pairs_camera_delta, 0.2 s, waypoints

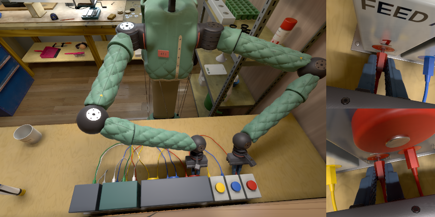R 180 375 824, 3 94 35, -100 5 -5, 15. L 413 364 836, 3 94 35, -100 5 -5, 15. Base. Camera 1909, 2 -57 -82

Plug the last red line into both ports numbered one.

R: position x=+1 y=+6 z=-5 rotation rx=-0.3 ry=+0.0 rz=+0.0 grip=-15 | L: position x=+1 y=+7 z=-6 rotation rx=-0.1 ry=+0.0 rz=+0.0 grip=-15 | base forward=+0 left=+0 turn_left=+0.0
